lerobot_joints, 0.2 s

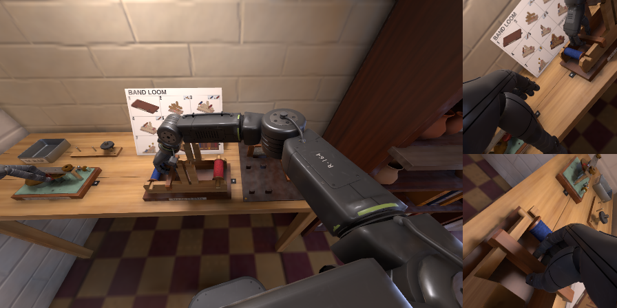R joints 88 4 -97 72 89 -57 -9, 532 109 82, 3 -22 -97, 24 95 -21, 20, tips 11 24 105, 19 56 104, 3 56 102, -9 34 56, -18 33 50. L joints 132 100 -110 122 96 -74 0, 402 381 237, 0 0 -100, -91 42 0, 81, tips 13 10 103, 18 -89 104, 3 -90 105, -11 -90 102, -24 -88 86. Torso joints 698. Base. Head -14 46. Camera 132 -17 541, 67 -17 -72, -25 -97 0
{"right_j1.pos": 87.8, "right_j2.pos": 4.4, "right_j3.pos": -97.0, "right_j4.pos": 72.3, "right_j5.pos": 89.2, "right_j6.pos": -57.1, "right_j7.pos": -9.4, "right_grip.pos": 25, "right_thumb_x.pos": 11.4, "right_thumb_y.pos": 23.5, "right_thumb_z.pos": 105.1, "right_index_x.pos": 19.3, "right_index_y.pos": 56.0, "right_index_z.pos": 103.6, "right_middle_x.pos": 2.9, "right_middle_y.pos": 56.1, "right_middle_z.pos": 102.4, "right_ring_x.pos": -8.7, "right_ring_y.pos": 34.0, "right_ring_z.pos": 55.6, "right_little_x.pos": -17.9, "right_little_y.pos": 32.6, "right_little_z.pos": 50.2, "left_j1.pos": 131.9, "left_j2.pos": 99.5, "left_j3.pos": -110.3, "left_j4.pos": 121.9, "left_j5.pos": 96.0, "left_j6.pos": -74.5, "left_j7.pos": -0.1, "left_grip.pos": 100, "left_thumb_x.pos": 12.6, "left_thumb_y.pos": 10.4, "left_thumb_z.pos": 103.3, "left_index_x.pos": 17.7, "left_index_y.pos": -89.1, "left_index_z.pos": 104.2, "left_middle_x.pos": 3.3, "left_middle_y.pos": -89.5, "left_middle_z.pos": 105.2, "left_ring_x.pos": -10.5, "left_ring_y.pos": -90.1, "left_ring_z.pos": 102.1, "left_little_x.pos": -23.7, "left_little_y.pos": -87.9, "left_little_z.pos": 85.7, "t1.pos": 697.7, "forward.pos": 0.0, "left.pos": 0.0, "turn_left.pos": 0.0, "pan.pos": -14.3, "tilt.pos": 45.8}

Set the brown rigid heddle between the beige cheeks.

{"right_j1.pos": 87.8, "right_j2.pos": 4.4, "right_j3.pos": -97.0, "right_j4.pos": 72.3, "right_j5.pos": 89.2, "right_j6.pos": -57.2, "right_j7.pos": -9.4, "right_grip.pos": 36, "right_thumb_x.pos": 12.4, "right_thumb_y.pos": 18.5, "right_thumb_z.pos": 104.1, "right_index_x.pos": 19.2, "right_index_y.pos": 59.3, "right_index_z.pos": 104.3, "right_middle_x.pos": 4.9, "right_middle_y.pos": 60.1, "right_middle_z.pos": 104.4, "right_ring_x.pos": -8.7, "right_ring_y.pos": 34.0, "right_ring_z.pos": 55.9, "right_little_x.pos": -17.2, "right_little_y.pos": 32.7, "right_little_z.pos": 50.5, "left_j1.pos": 131.9, "left_j2.pos": 99.5, "left_j3.pos": -110.3, "left_j4.pos": 121.9, "left_j5.pos": 96.0, "left_j6.pos": -74.4, "left_j7.pos": -0.1, "left_grip.pos": 100, "left_thumb_x.pos": 12.6, "left_thumb_y.pos": 10.4, "left_thumb_z.pos": 103.3, "left_index_x.pos": 17.7, "left_index_y.pos": -89.1, "left_index_z.pos": 104.2, "left_middle_x.pos": 3.3, "left_middle_y.pos": -89.5, "left_middle_z.pos": 105.2, "left_ring_x.pos": -10.5, "left_ring_y.pos": -90.1, "left_ring_z.pos": 102.1, "left_little_x.pos": -23.7, "left_little_y.pos": -87.9, "left_little_z.pos": 85.7, "t1.pos": 697.7, "forward.pos": 0.0, "left.pos": -0.1, "turn_left.pos": 0.0, "pan.pos": -14.2, "tilt.pos": 45.8}
